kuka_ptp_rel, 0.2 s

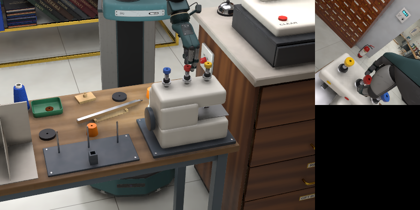R joints -15 32 90 21 0, 680 186 267, 0 0 -100, 96 27 0, 18, tips 16 25 124, 16 72 125, 7 44 74. Torso joints 641. Camera 2134 -49 1090, -83 8 -56, 8 100 2

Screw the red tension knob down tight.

PTP_REL {A1 0.07, A2 1.24, A3 -2.07, A4 1.05, A5 0.30}
GRIP(16.8)
